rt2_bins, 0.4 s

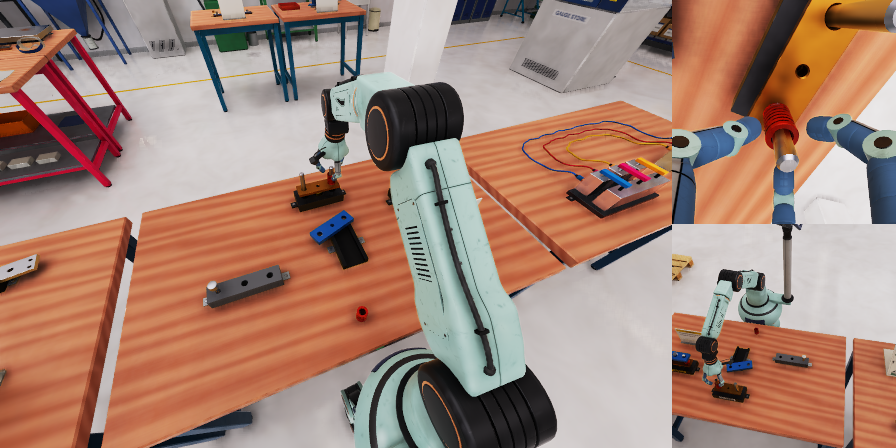R 665 -29 121, 18 2 -98, 98 -1 18, 42, tips 0 -29 146, 25 14 146, -25 14 147. Base. Head -20 52. Camera 40 184 658, 58 -21 -78, -35 -94 0

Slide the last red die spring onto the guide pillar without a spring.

0 95 135 168 124 106 131 166 128 124 129 131 129 129 126 130 128 128 128 128 128 128
